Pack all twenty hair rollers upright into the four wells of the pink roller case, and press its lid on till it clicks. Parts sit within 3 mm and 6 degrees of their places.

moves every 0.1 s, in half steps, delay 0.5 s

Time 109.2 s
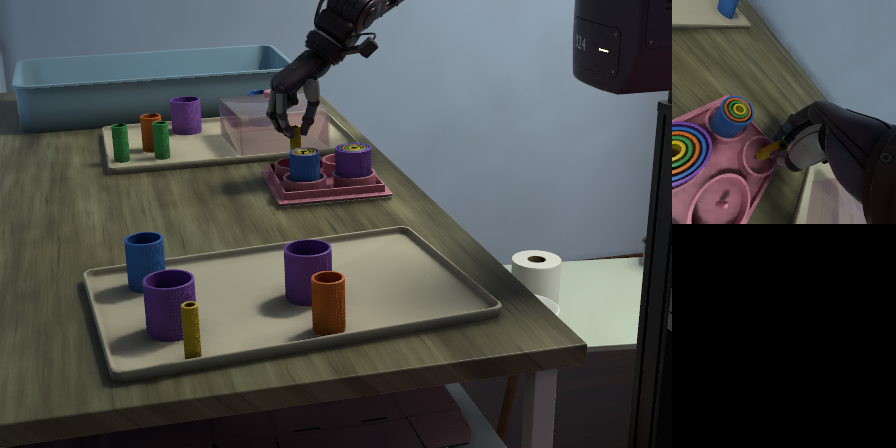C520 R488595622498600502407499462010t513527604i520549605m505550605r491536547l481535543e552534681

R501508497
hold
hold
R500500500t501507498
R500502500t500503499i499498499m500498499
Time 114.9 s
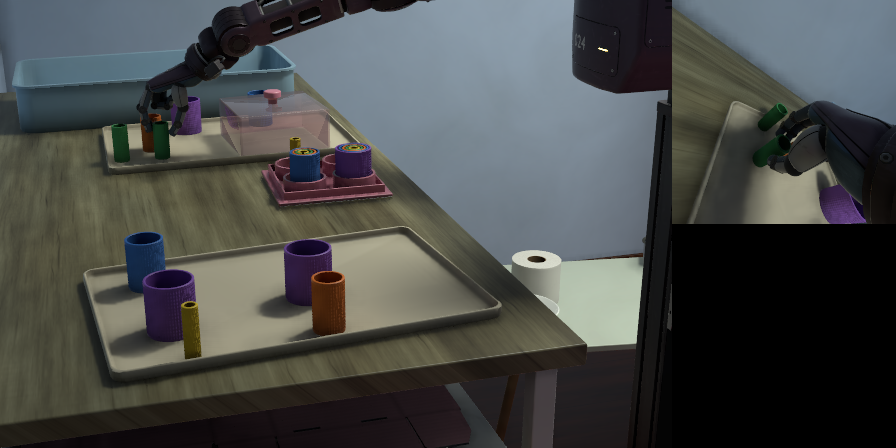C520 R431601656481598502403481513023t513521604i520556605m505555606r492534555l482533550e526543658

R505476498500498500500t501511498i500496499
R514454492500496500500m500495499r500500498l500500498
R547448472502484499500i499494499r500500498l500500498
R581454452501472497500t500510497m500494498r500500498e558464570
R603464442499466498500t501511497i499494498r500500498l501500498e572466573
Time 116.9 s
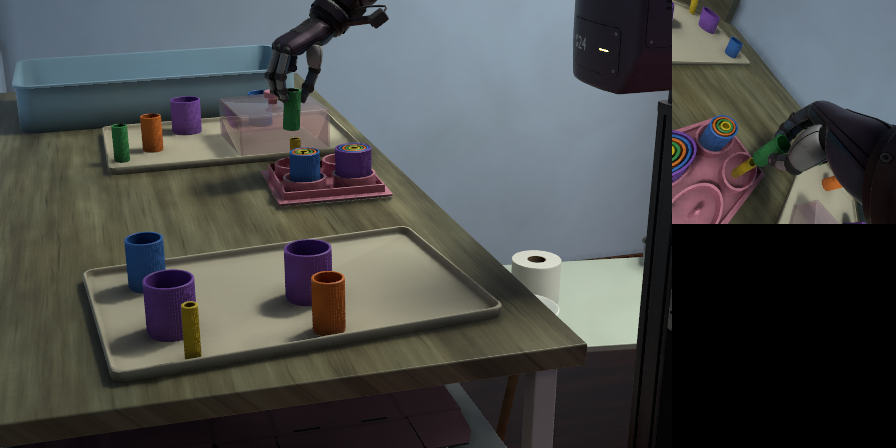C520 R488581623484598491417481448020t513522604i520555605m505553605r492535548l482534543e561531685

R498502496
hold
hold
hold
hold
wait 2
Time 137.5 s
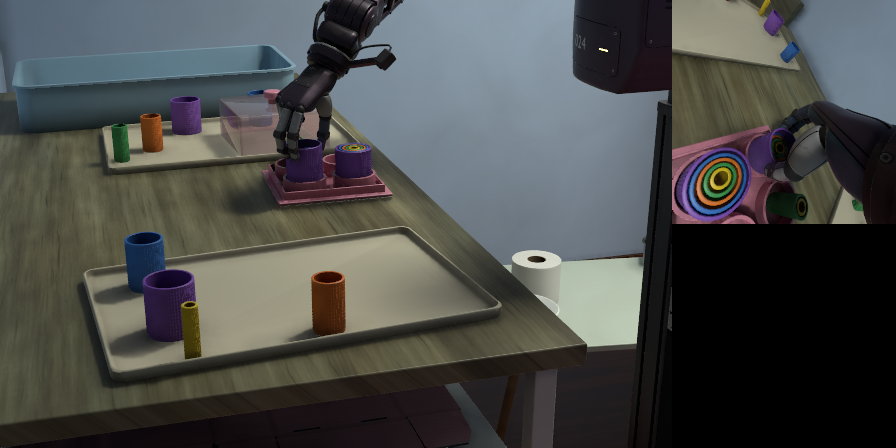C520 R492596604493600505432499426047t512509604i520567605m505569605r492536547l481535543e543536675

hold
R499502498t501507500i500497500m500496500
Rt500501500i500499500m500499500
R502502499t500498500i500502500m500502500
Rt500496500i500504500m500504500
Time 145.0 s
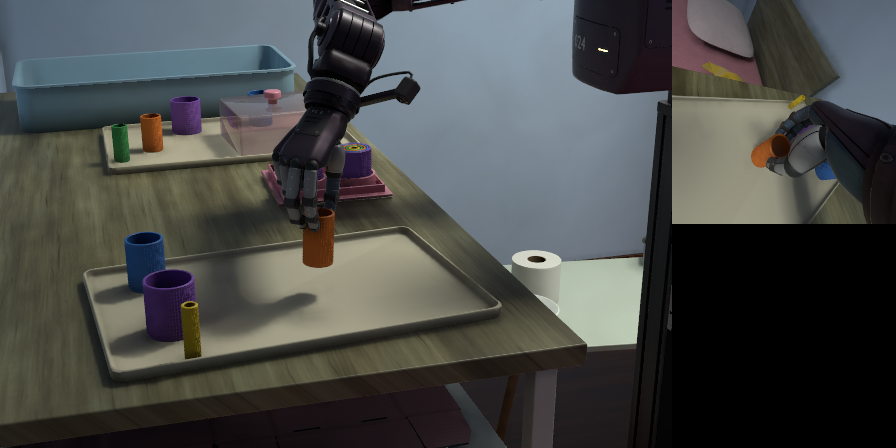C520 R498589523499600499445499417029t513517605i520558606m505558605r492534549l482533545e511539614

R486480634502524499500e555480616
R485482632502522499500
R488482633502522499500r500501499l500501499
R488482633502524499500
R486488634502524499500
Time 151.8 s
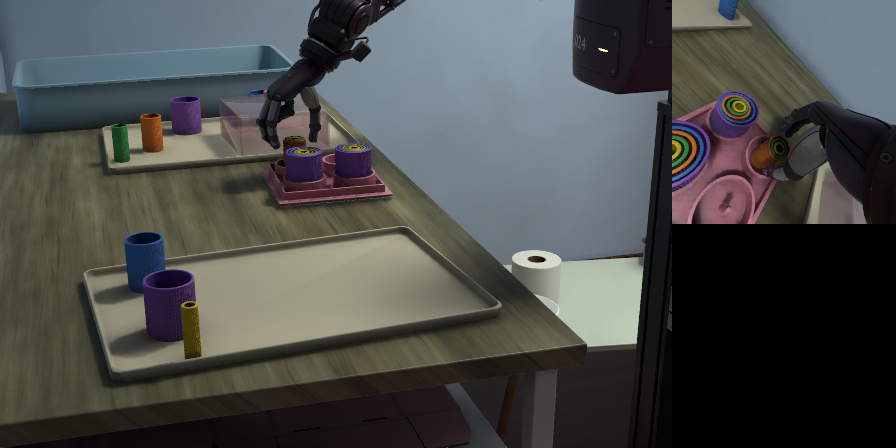C520 R487595622502600496408501462047t513509605i520569605m505569605r492534552l482533546e552534681

Rl501499502
Rl501499502 B500501501
B503506511
B508515528
R499500492502500499500 B512524544
B514529550
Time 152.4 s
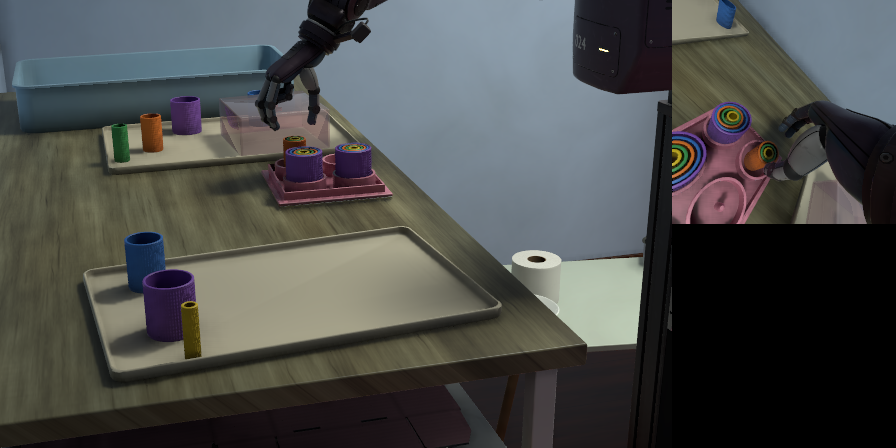C520 R487590623502600496408501462047t512510604i520569605m505568605r492534554l481533548e553533681

B513526546
B509518533
B504508514
hold
hold
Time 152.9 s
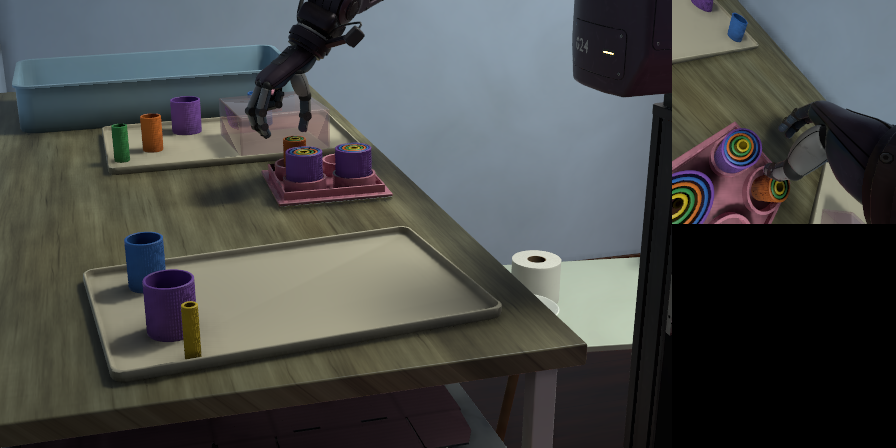C520 R483590607502600496411500455047t512510604i520569605m505568605r492534555l482532550e543533670

hold
hold
hold
hold
hold
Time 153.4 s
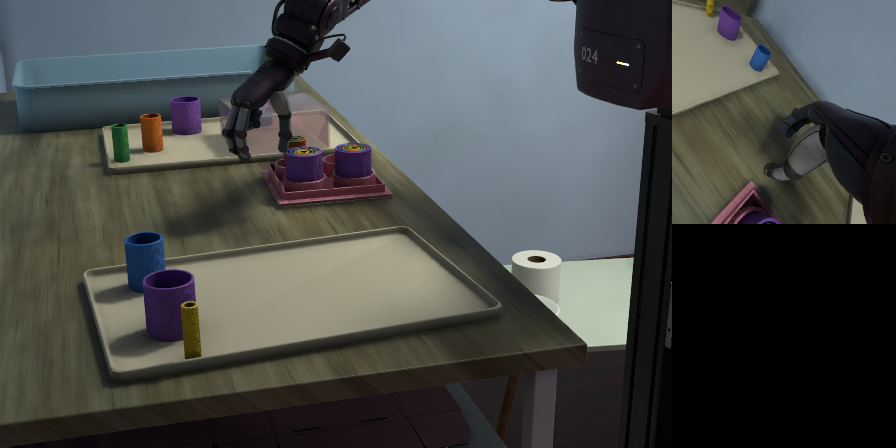C520 R479590585503600497416501446047t512510604i520569605m505568605r492534555l482532550e533533654

R493496479t500493500i500507500m500508500
R480494454t500492500i500508500
R464496425502500501500
R455500404
R450500393
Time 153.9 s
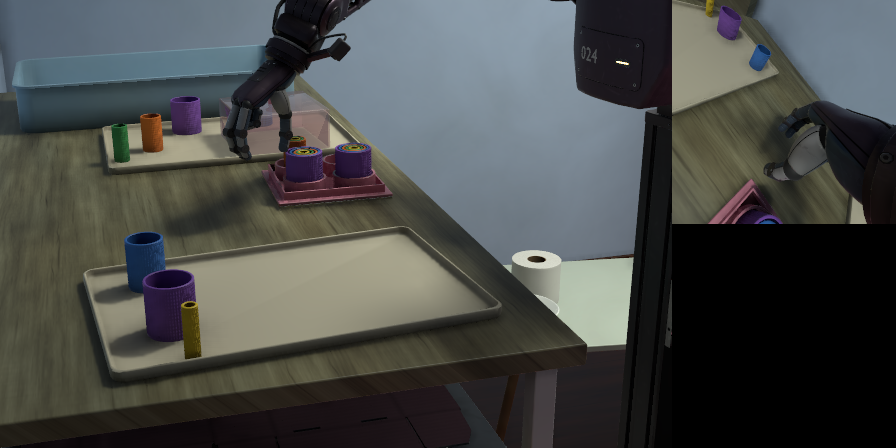C520 R479590584503600497416501446047t512510604i520569605m505568605r492534555l482532550e533533654

R449500389501500502500
R448498387501500504500e438504396
R449498389
R449498391501500504500
R450500393
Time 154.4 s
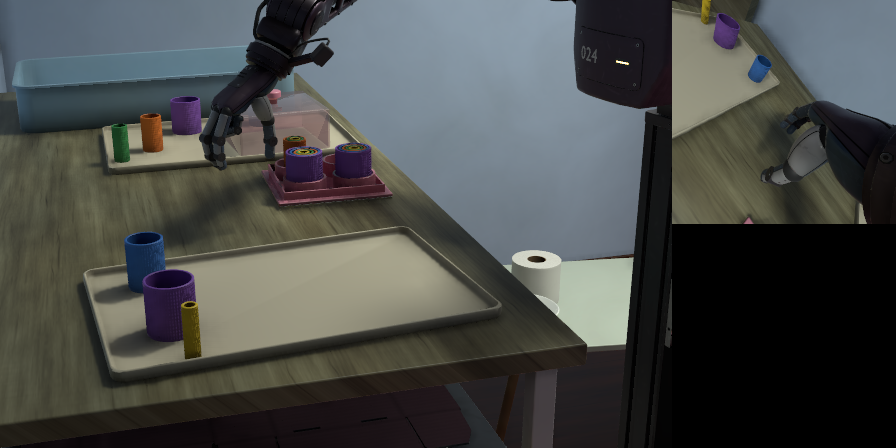C520 R472590571503600498416501446062t512502605i520576605m505576605r492534555l482532550e522535643

R454500402501500504500
R462502417
R474506441
R485512465
R494508485
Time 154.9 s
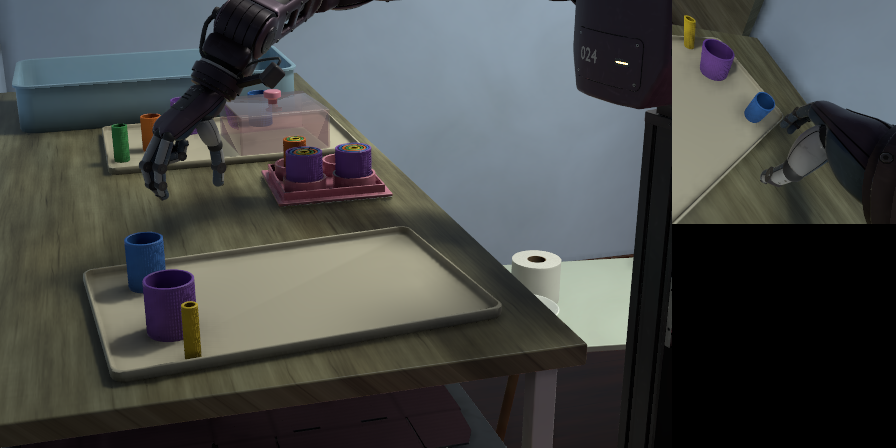C520 R456590539502600499416501446062t512502605i520577605m505576605r492534555l482532550e504537609

R499502496
hold
hold
hold
hold
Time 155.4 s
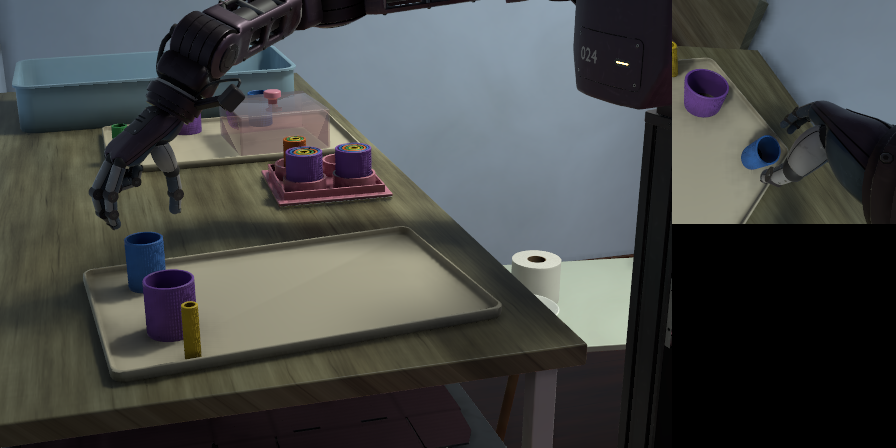C520 R448592523501600500416501446062t512502605i520577605m505576605r492534555l482532550e503539593

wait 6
R504510501t500505500i500494500m500495500
R504522501
R504532499t500505500i500494500m500495500
R504534499502500501500t500505500i500494500m500495500
R502524499t500504500i500494500m500495500e500504494
R502512499t500504500i500495500m500495500
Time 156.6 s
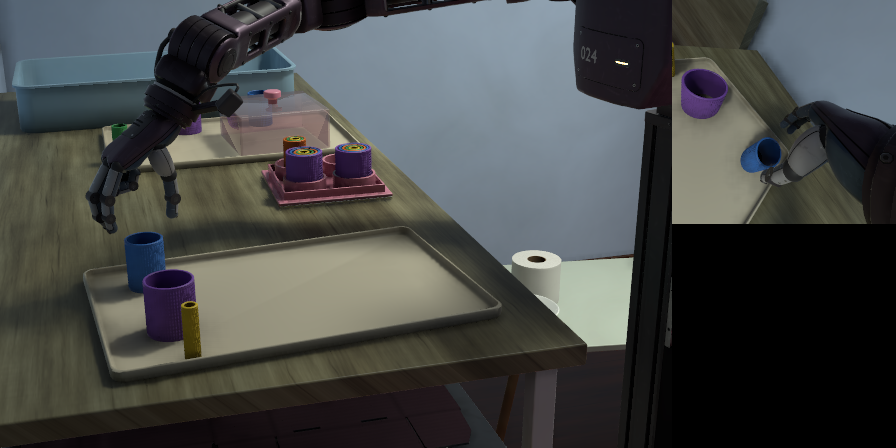C520 R448592522500600500416500446062t512502605i520576605m505576605r492534555l482532550e503540592

Rt500504500i500495500m500495500
Rt500504500i500495500m500495500
Rt500499500i499500500m500495500
Rm500498500
Rt500505500i499498500
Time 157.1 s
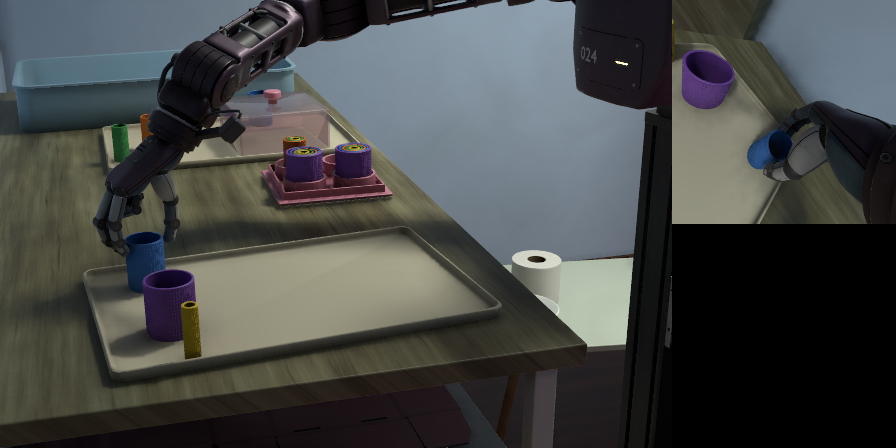C520 R448600523500600501416500446044t513510605i520565605m505567605r492534555l482532550e503543591

Rt501512499i500495499m500498499r500500498l500501499
R504494499t501515498i500493499m500496499l501500498
R502476508t500511499i500495500r500500498l501500498
R502458522500502500500t500511499i499493500m500495499r500500498l501500498
R500458562500504500500i499493499m500494499r500500498l500500498
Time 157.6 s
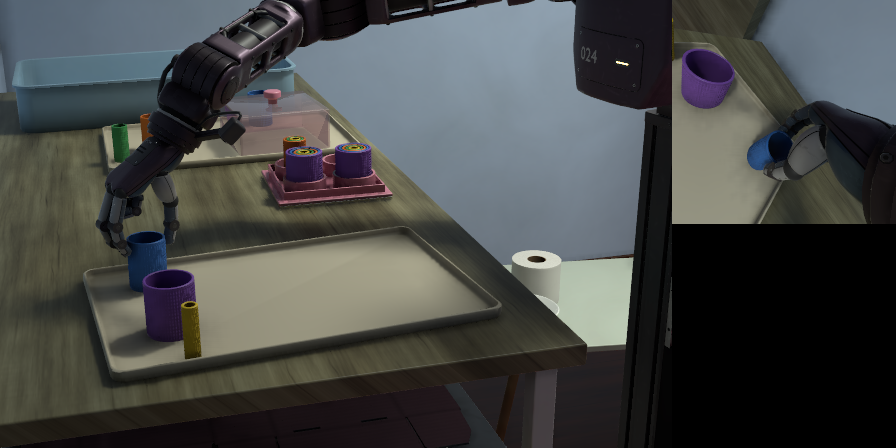C520 R448600523500600501416500446041t513510605i519564605m505563605r492534555l482532550e503543591

R499468601500504500500r500500498l500500498
R504476625500504500500t501512498i499493498r500500498l500500498
R510480627500506500500t501513498r500500498
R519480627500506500500r500500498l500501498e537484612
R526480625499506498500r500500498e544480606
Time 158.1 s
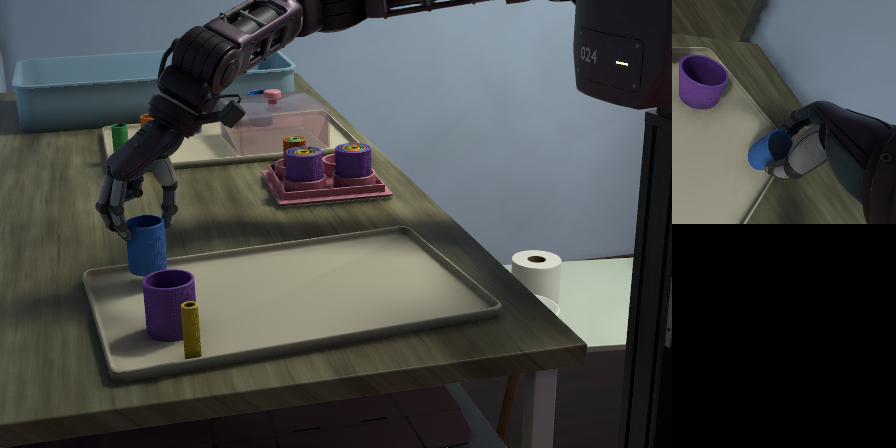C520 R448594528500600500415500447038t512512605i520563606m505563605r492534552l483533547e503539598

R535480625499506498500e554480604
R542482621502506499500
R550482619502506499500r499501499l500501499
R555482618499506498500
R562482612499506498500
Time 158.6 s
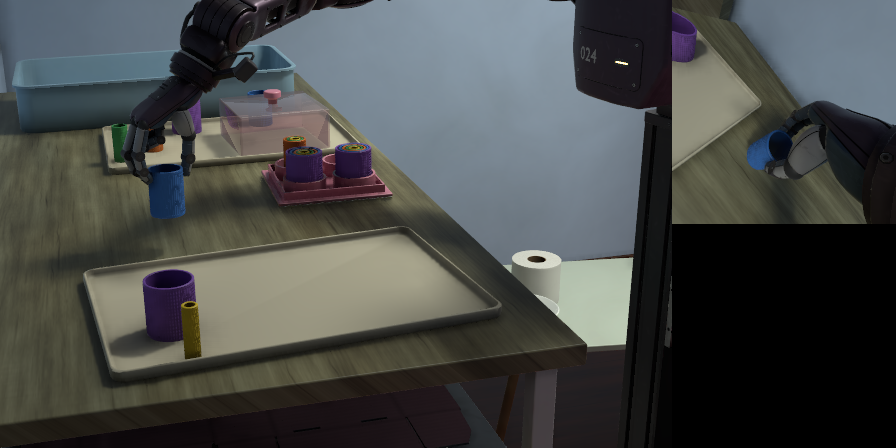C520 R450588559499600500413499451038t512512605i520563605m505562605r492534549l482533544e509537622

R570480610
R577480604502504499500r500501499
R581482599501506498500
R578486585499506498500
R570492573499504498500e596496535
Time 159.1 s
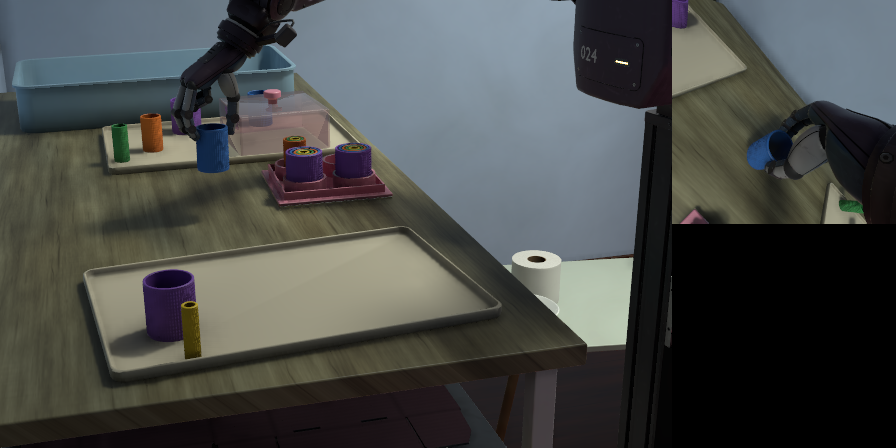C520 R464583594499600500410499457038t512512605i520563605m505562605r491535548l482535543e531532652

R553502552
R533508531501502498500
R516508512
hold
R501500498500500500500
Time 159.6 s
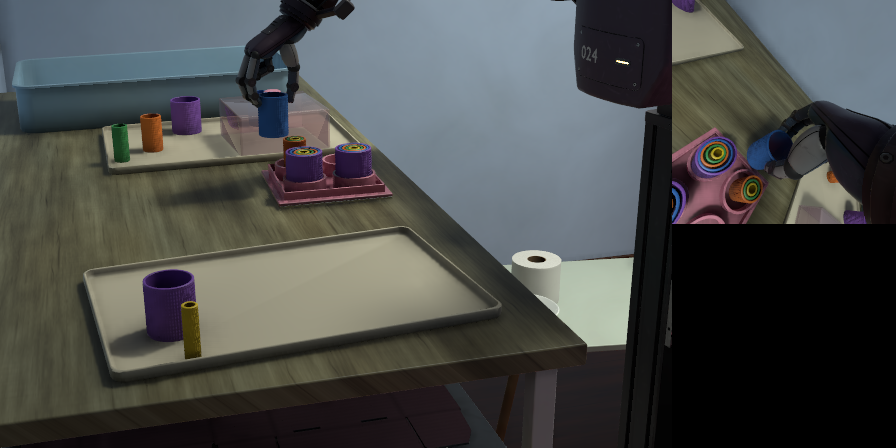C520 R482579616499600500408499461038t512512605i520563605m505562605r491536547l482535543e554529665

hold
R499500498
R499500498
hold
hold
hold
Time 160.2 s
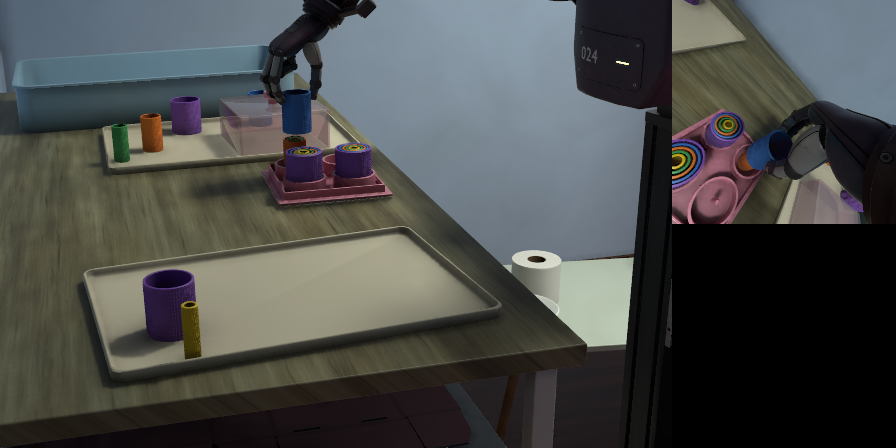C520 R488580622500600500408500462038t512512605i520563605m505562605r491536547l482535543e565529668

hold
R499500496
hold
hold
R499500498
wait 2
R498504499
R496508499502500499500
R496510499504500499500
R498510499
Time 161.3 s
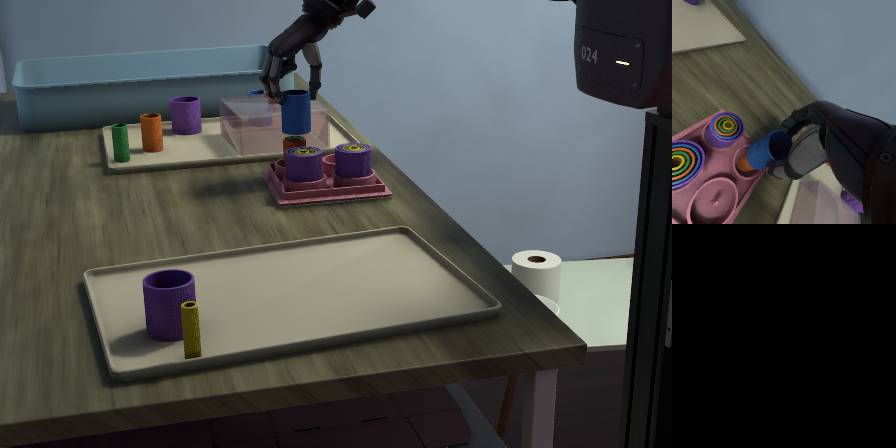C520 R488581622500600500408500462038t512512605i520563605m505562605r491536547l482535543e565529668

R499510498502500501500
R499510498
R499510498
R499512498t502513498m500494498
R501512498
R501510498
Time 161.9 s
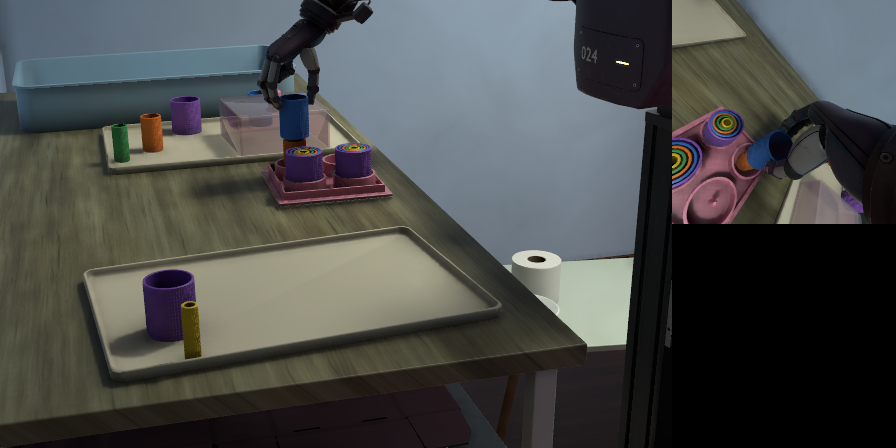C520 R487583623500600502408501462038t512512605i520563605m505562605r491536547l482535543e563529668

R501510498
R499512498
R499512498
R499510498
R501510498
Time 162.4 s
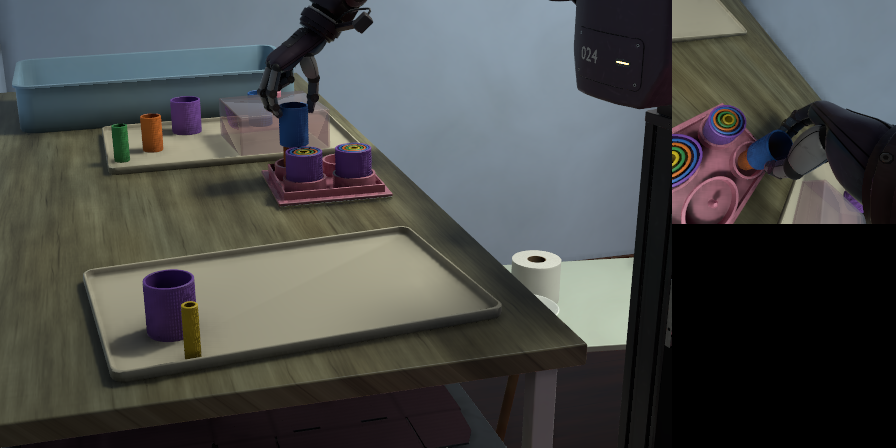C520 R487586623500600502408501462038t513512605i520563605m505562605r491536547l482535543e563529668

R501510498
R501512498
R499512498
R499512498
R499510498t499513498
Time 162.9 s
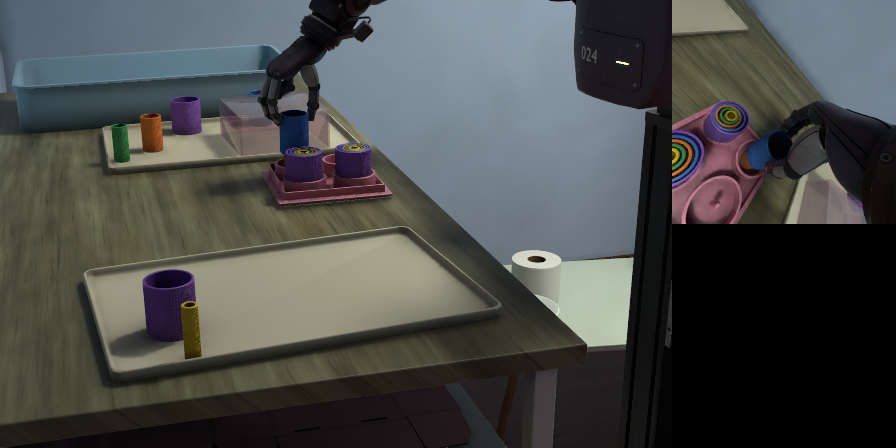C520 R487589623500600502408501462038t514512605i519563605m505562605r491536547l482535543e562529667

R499510498
R501510498
R501512498
R501512498
R499510498
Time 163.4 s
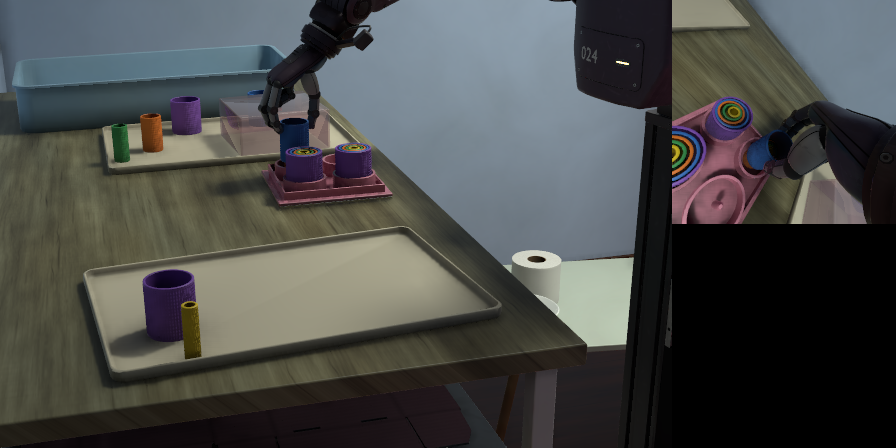C520 R487592623500600502408501462038t514512605i519563605m505562605r491536547l482535543e561529667

R499510498
R501512498
R501512498
R499508498
hold
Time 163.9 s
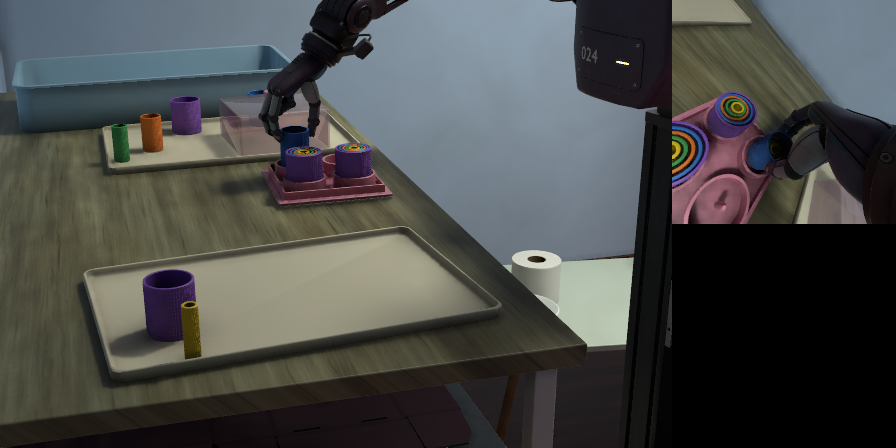C520 R487595623500600502408501462038t512512604i519563605m505562605r491536547l482535543e560529667

hold
Rt501512498i500494499
R501500498t501506500i500497500m500497500
R501502498t500499500i500501500m500501500
Rt500498500i500502500m500502500
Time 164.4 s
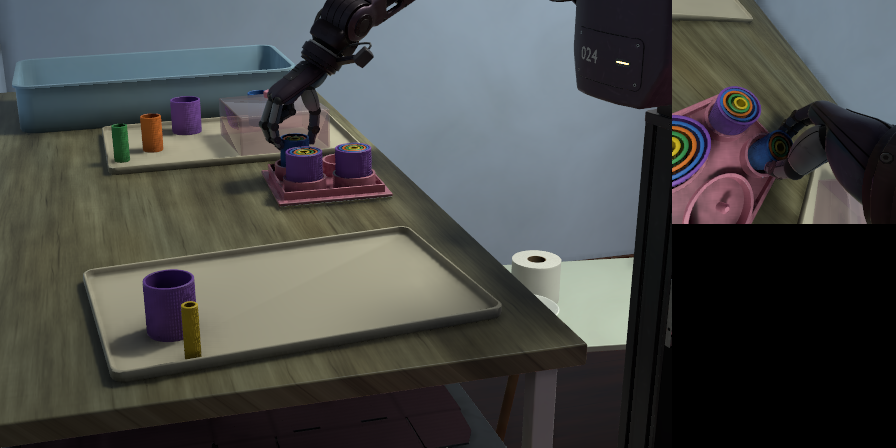C520 R487598623500600502408501462038t512512604i519563605m505562605r491536547l482535543e559529667

R499502498t500496500i500504500m500504500
Rt500493500i500509500m500510500r500500501l500500501
R499498498t500495500r500499503l500499503
R501490498t500498500r500497504l501498504
R501480498r500499505l500499504
R501470498
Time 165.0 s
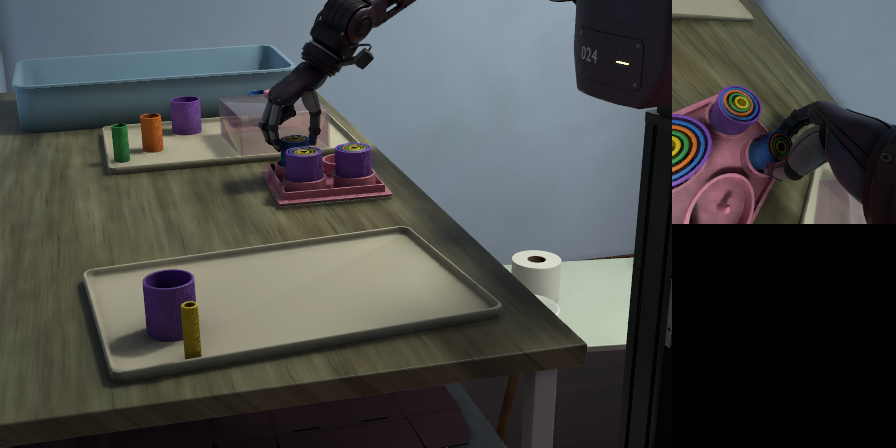C520 R487599623500600502408501462043t512509605i520565605m505564605r491536547l482535543e559529667

R499468498r500500502l500500502
R499480498r500500502
Rl500500501
Rr500500502l500500501
hold
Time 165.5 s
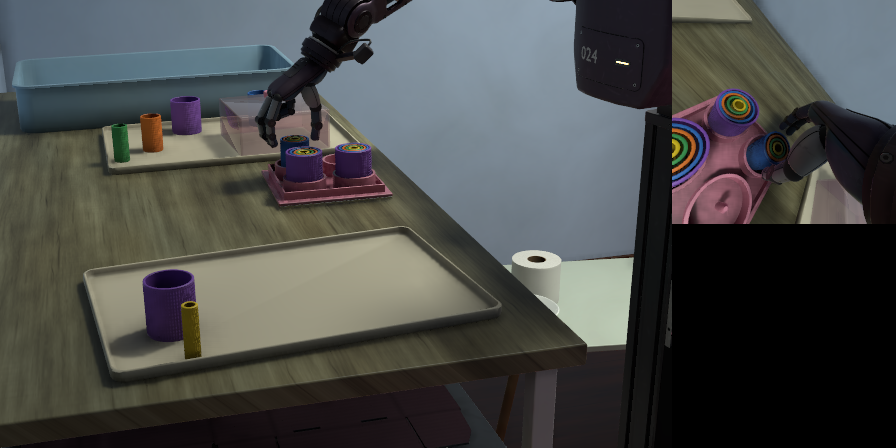C520 R487595623500600502408501462056t512505605i520573605m505573605r491534553l482533547e560529667

R500496494t500505500i500495500m500494500l501500501
R494488477500498500500t500511500m500490500
R488480454498496501500i500495500m500495500
R478484417496494501500t500504500i500495500m500495500
R470494386497490503500t500502500i500495500
R467500372497488503500t501503499i500498500m500497499
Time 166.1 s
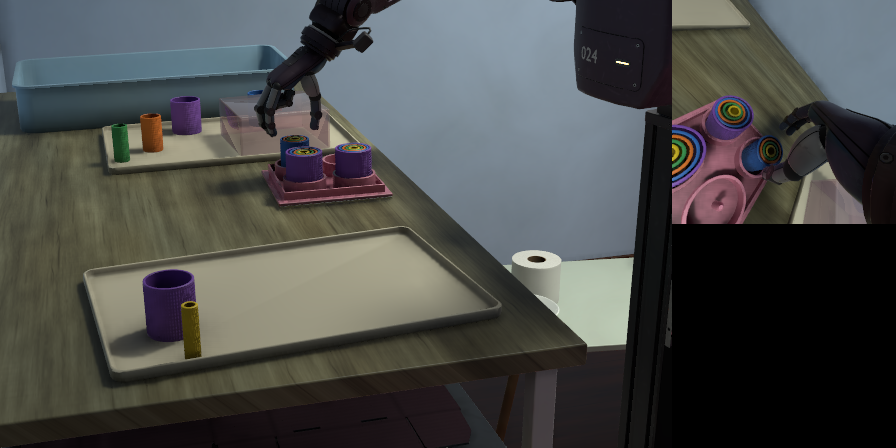C520 R487592623500600502408501462054t512506605i520572605m505572605r492534555l482533549e561529667

R470500367497488503500t500499500m500499500
R472498369497490505500t500504500i500498500m500497500
R474498368495490505500t500499500i500499500m500500501e408510431
R478498367495488505500i500499500m500501500e414506423
R480496367495488505500e420508415
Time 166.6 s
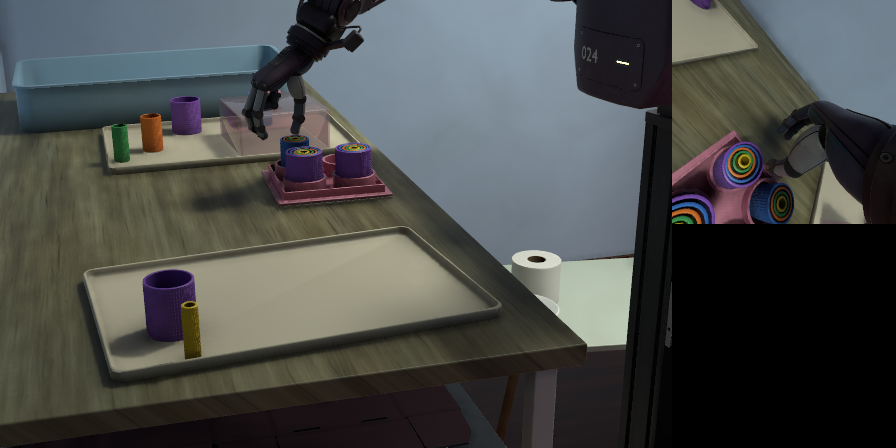C520 R481590600498600500410498455036t513516605i520564605m505563605r492534555l482533550e544531661

R482498366497488505500e426510408
R482498368497488505500e436512403
R486498367495488505500e445514399
R488498367495490505500e454512396
R490498366495490505500e461508390
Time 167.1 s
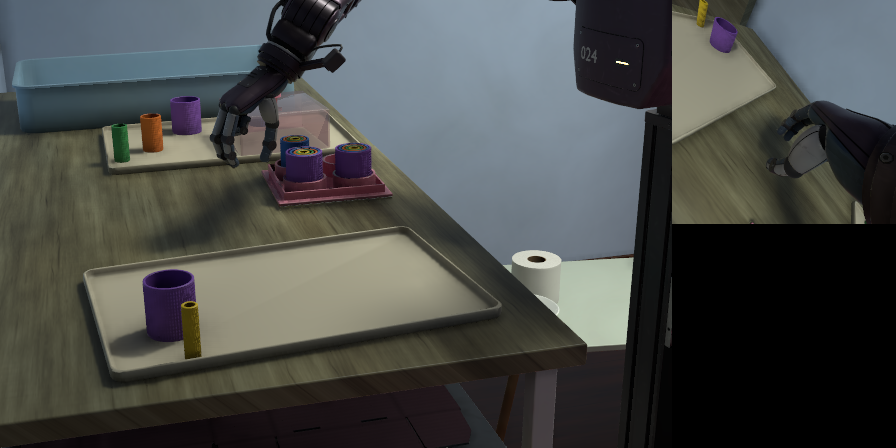C520 R474589568495600496415494447035t513516604i520563605m505563605r492534555l482533550e524534646

R491500368495488505500
R493500370497488505500
R496498367497488505500
R498498366495490505500
R499498370496490507500e510508378
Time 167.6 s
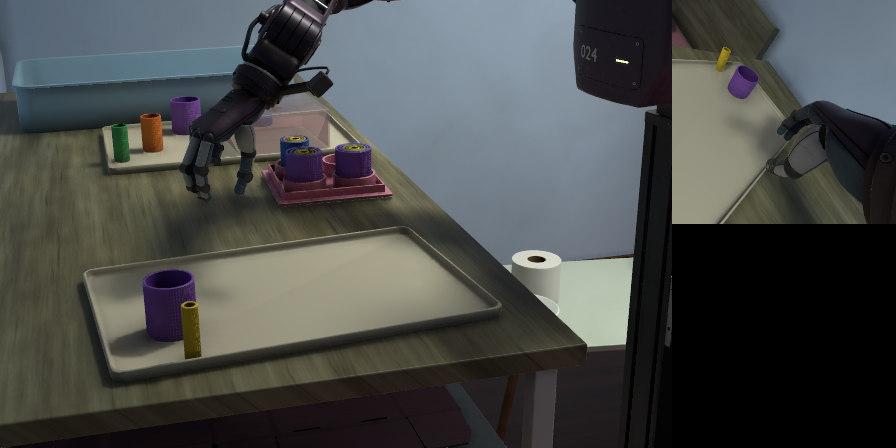C520 R469589529492599492422489439036t513515604i520563605m505563605r492534555l482533550e505537613

R502500380496490507500e518504386
R502500396497490505500e524502403
R501506425497494505500
R501510454
R501508481499498502500
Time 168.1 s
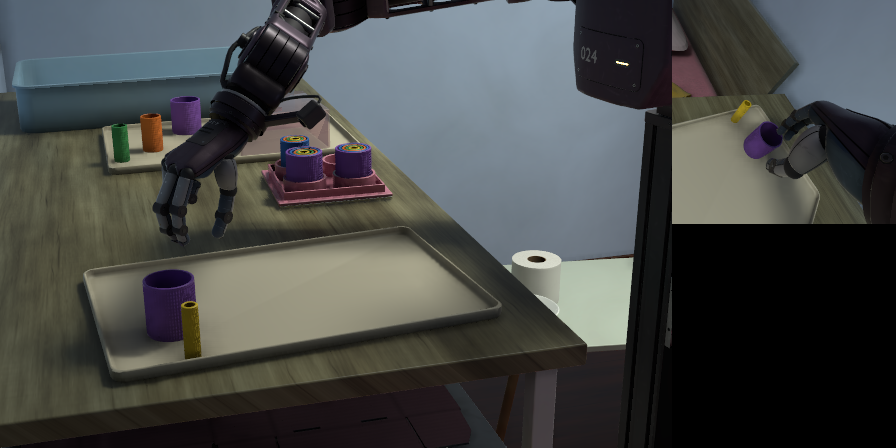C520 R468589497490599489428485432036t513515604i520563605m505563605r492534555l482533550e503540587

R500504494
R500500500
hold
hold
hold
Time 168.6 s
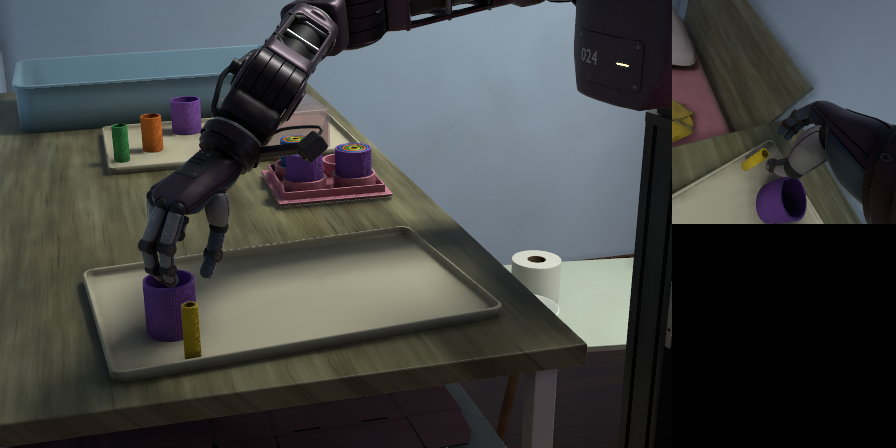C520 R468591476487598486433481428036t513515604i520563605m505563605r492534555l482533550e509541563

R502498501
hold
hold
hold
hold
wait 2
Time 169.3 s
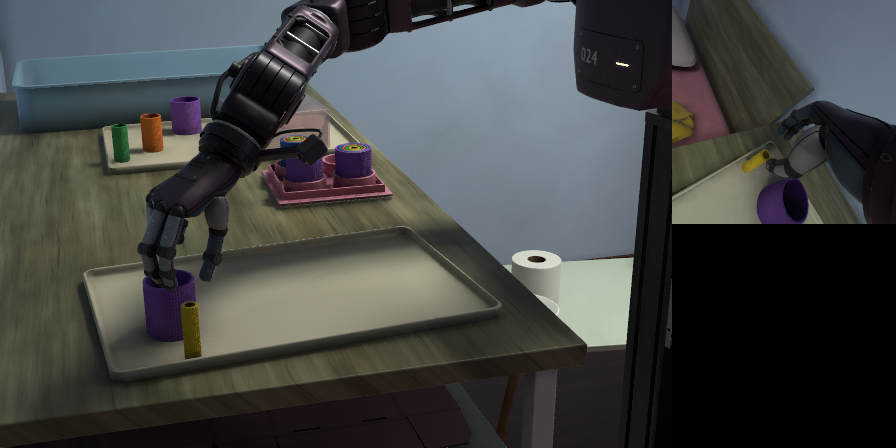C520 R468591476487598486433481428036t513515604i520563605m505563605r492534555l482533550e509541563

R506516500t500505500i500495500m500495500
R509532502
R506542500i500495500m500495500
R502542499t500504500i500495500m500495500
R502528499i500495500m500495500
R504512499t500504500i500495500m500495500
R504504499t500504500i500495500m500495500
Rt500504500i500495500m500495500
Rt500504500i500495500m500495500
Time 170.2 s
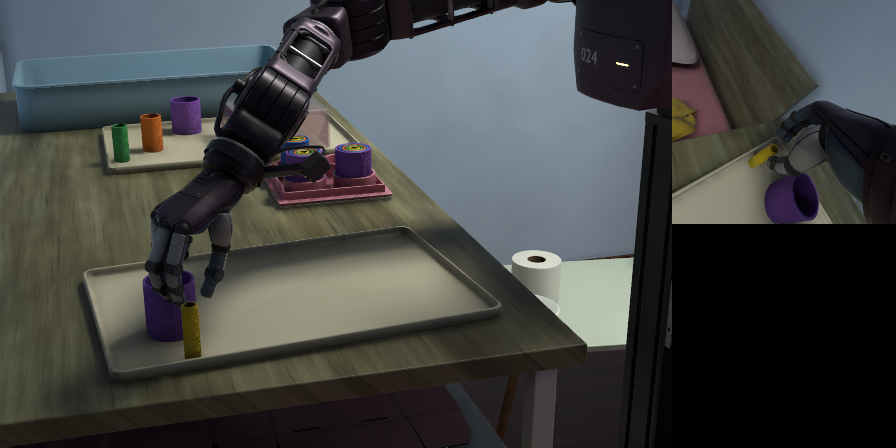C520 R468598477487598486433481428026t513520604i520558605m505558605r492534555l482533550e510546563

Rt500504500i500495500m500495500
Rt500502499i500499499m500499499
Rt500507498i499498498m500498498r500500499l500500499
R502494499t501511496i499496498m500496497r500500497l500500498
R501472502t501512497i499495499m500495498
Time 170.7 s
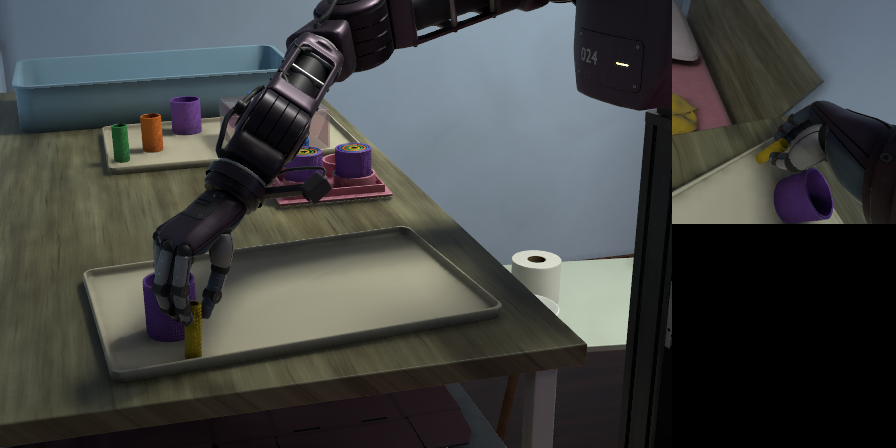C520 R469601477487598486434481428014t513525604i520551605m505551605r492534555l482533550e510547562

R500444506t501511497l501500498
R498414525500502500500i499494498r500500498l501500498e478448537
R493402551r500500498e470438561
R488428588500504500500r500500498l500500498e470456590
R485470618500506500500e476482614
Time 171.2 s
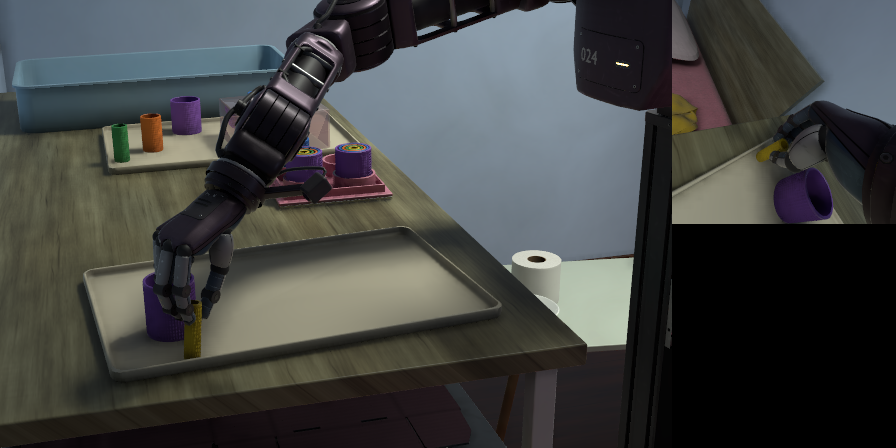C520 R469600477487598486433481428010t513527604i520549605m505549605r492534554l482533548e510546563

R485492632499506498500r500500498l500500498e485488626
R491500634499506498500
R498498635502506499500
R504498633502506499500r500501498l500501499
R507498632501506498500
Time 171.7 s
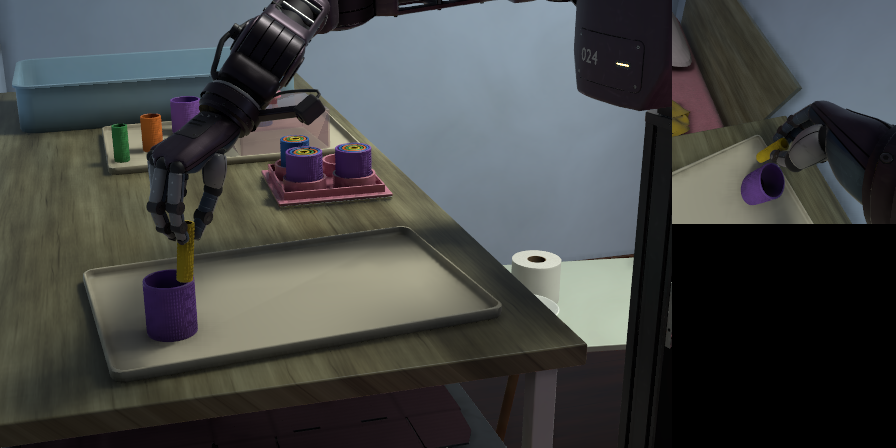C520 R466581491486598486432480430009t513527604i521548605m506549605r492533551l482533546e503535582

R512498635501506498500e539488620
R520498633500506500500e550488615
R526500634500506500500e563490614
R532498632501506498500
R538500631501506498500
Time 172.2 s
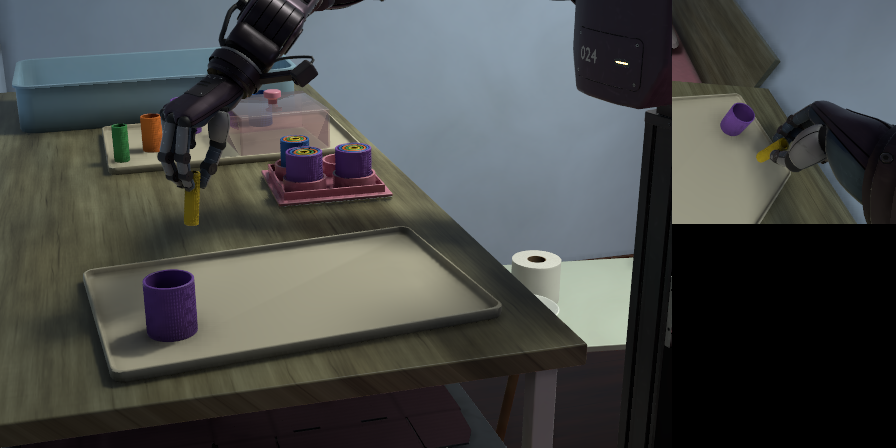C520 R464580522485598487428480433009t513527604i521548605m506549605r492534549l482534544e504535609

R543498627500506500500
R549498626500506500500
R555498624501506498500
R558500621501506498500
R564500620500508500500
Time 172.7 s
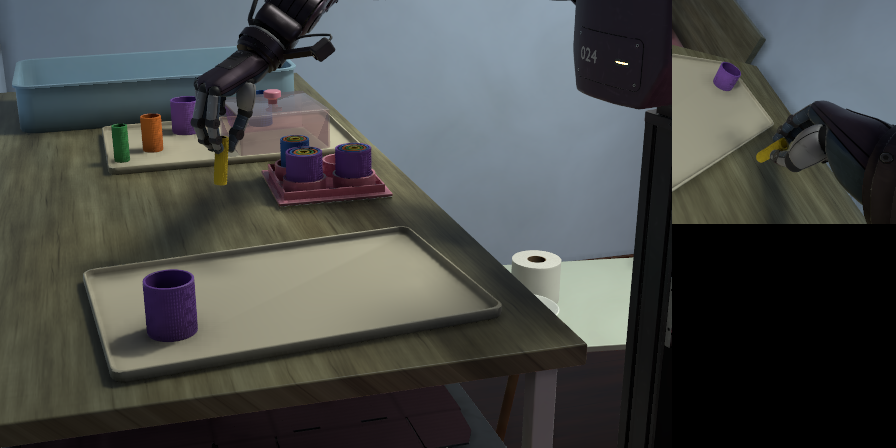C520 R470580561485598488424481438009t513527604i521548605m506549605r492534548l482534543e524532645

R569500614500506500500
R575502613501506498500e640482532
R578506608501506498500t502510497r500501499l500501499e634480515
R569524592500506500500e613478504
R558540574500504500500e584484497
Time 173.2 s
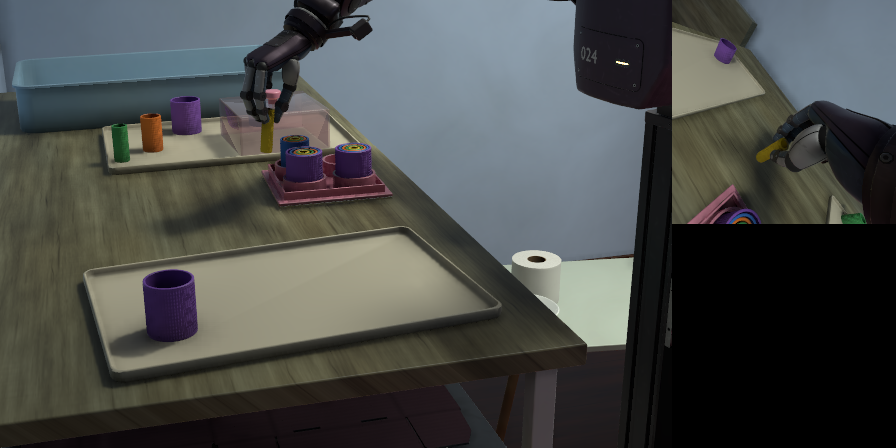C520 R482579591484598488421481442009t513527604i521548605m506549605r492534548l482534543e548531662

R537542548
R522536527501502498500
R509522510
hold
hold
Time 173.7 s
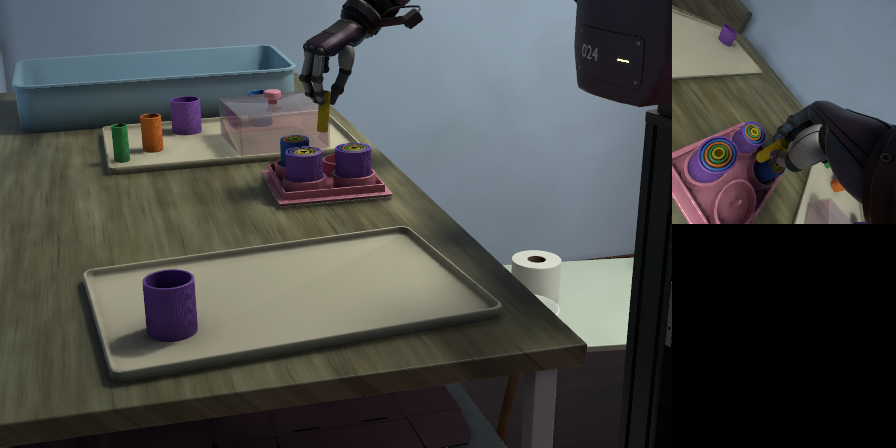C520 R502583622483598489418480447009t513527604i521548605m506549605r492535547l482535543e586525669

hold
hold
R499500496
R497500495
hold
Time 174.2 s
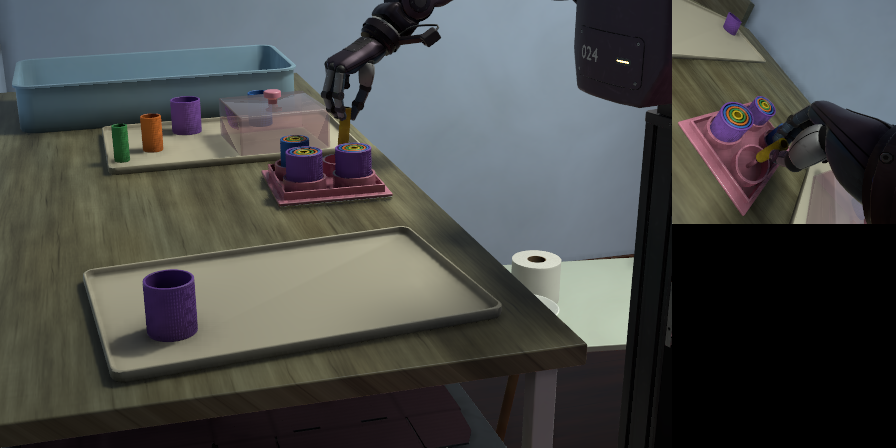C520 R507589628484598490417481448009t513527604i521548605m506549605r492535547l482535542e589525669

R498500494
hold
R499500496
hold
hold
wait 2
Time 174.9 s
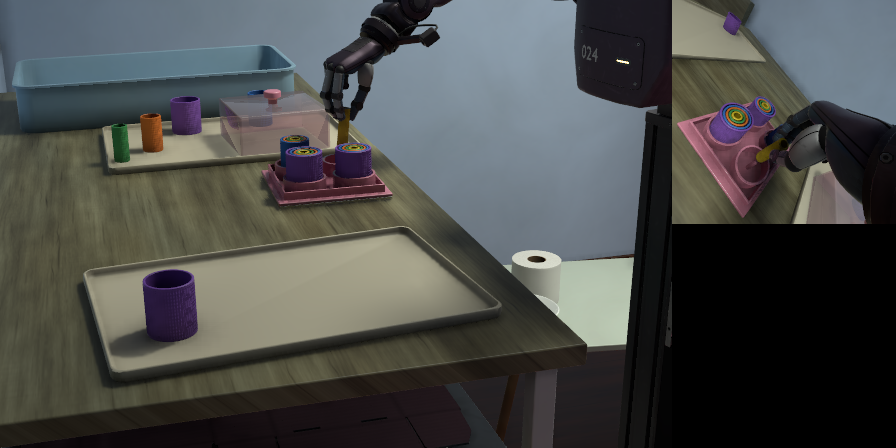C520 R506589627484598490417481448009t513527604i521548605m506549605r492535547l482535542e588525669

R499502498501500498500
R495506497504500493500
R493508498508500490500
R493510498507500488500
R497512497504500491500
R499512496
R499510496
R499510498
R499512498
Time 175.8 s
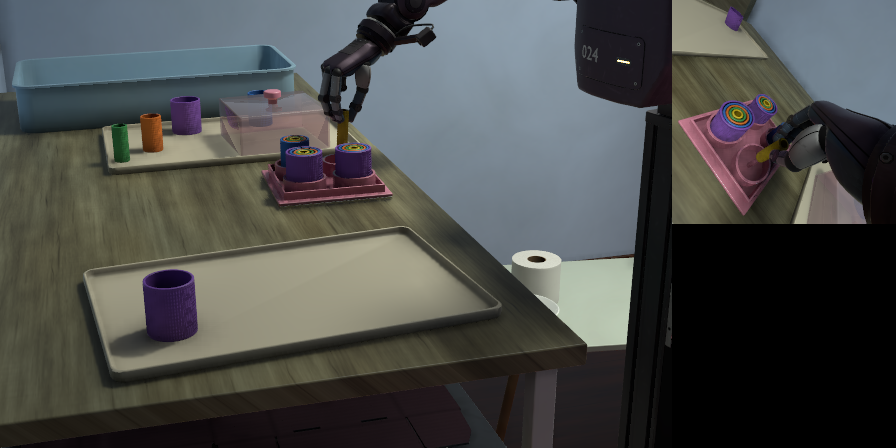C520 R506590627488599493416486447009t513527604i521548605m506549605r492535547l482535542e585525669

R501512498
R499510496
R499510496
R499512496
R501512498
